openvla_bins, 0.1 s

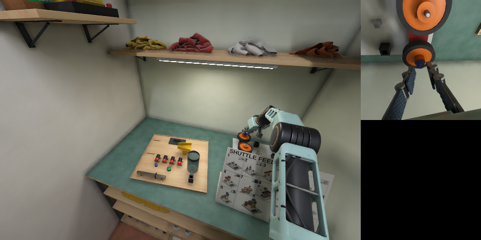R 465 83 931, 0 41 91, -100 0 -1, 30. Base. Camera 756, 0 -83 -56

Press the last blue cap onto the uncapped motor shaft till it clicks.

127 122 124 128 128 128 55 128 128 128
